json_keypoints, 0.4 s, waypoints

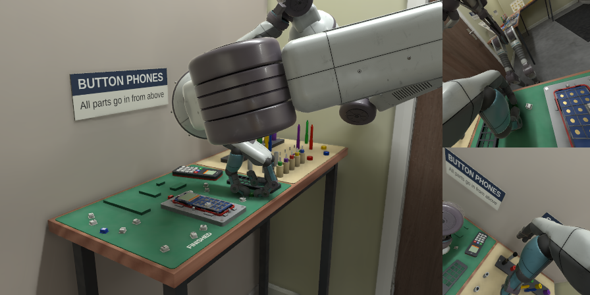R 711 -82 1059, 0 0 -100, 100 0 0, 119, tips 21 -14 152, 30 130 154, 6 130 155. L 605 124 801, 0 0 -100, 96 27 0, 0, tips 24 -44 133, 27 -73 135, 9 -54 93. Camera 254 901 1146, 47 -84 -25, -87 -49 -1
{"right": {"points": [710.6, -81.9, 1178.6, 641.1, -81.9, 1058.6, 780.1, -81.9, 1058.6], "thumb": [21.3, -13.5, 151.9], "index": [30.0, 129.6, 153.6], "middle": [5.7, 130.3, 154.5]}, "left": {"points": [605.4, 124.2, 920.7, 614.7, 126.8, 800.7, 595.4, 121.4, 800.7], "thumb": [23.9, -43.9, 133.4], "index": [26.9, -72.6, 134.8], "middle": [8.8, -54.5, 92.6]}}

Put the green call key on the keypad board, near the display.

{"right": {"points": [711.2, -81.9, 1178.4, 641.6, -81.9, 1058.5, 780.6, -81.9, 1058.4]}, "left": {"points": [605.3, 124.3, 923.3, 615.0, 126.8, 803.2, 595.2, 121.3, 803.3], "thumb": [23.9, -48.9, 133.4], "index": [27.3, -68.2, 135.7], "middle": [8.8, -53.8, 92.3]}}
